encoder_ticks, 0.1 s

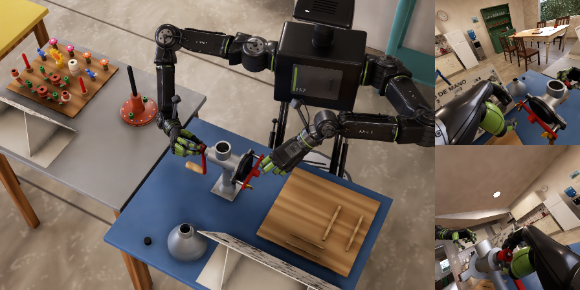R joints 81 98 -122 107 -133 -61 -93, 370 -342 972, 30 95 -4, 83 -24 50, 21, tips 15 28 124, 24 62 125, 6 65 125, -10 43 56, -22 42 51. L joints 106 25 -87 102 86 -51 57, 457 -92 1074, -12 -38 -92, -82 55 -12, 34, tips 15 -22 124, 24 -71 125, 6 -71 125, -10 -40 66, -21 -39 60. Torso joints 356. Base. Camera 1445 28 2475, -58 -17 -80, -23 97 -3
2964,3162,654,3264,540,1352,989,21,15,28,124,24,62,125,6,65,125,-10,43,56,-22,42,51,3254,2331,1059,3209,3030,1468,2699,34,15,-22,124,24,-71,125,6,-71,125,-10,-40,66,-21,-39,60,356,0,0,2048

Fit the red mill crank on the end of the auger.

2963,3156,654,3277,551,1362,971,6,19,57,113,21,48,120,5,53,120,-11,42,56,-21,41,52,3254,2331,1059,3210,3030,1468,2699,34,15,-23,124,24,-71,125,6,-71,125,-10,-40,66,-21,-40,59,356,0,0,2048
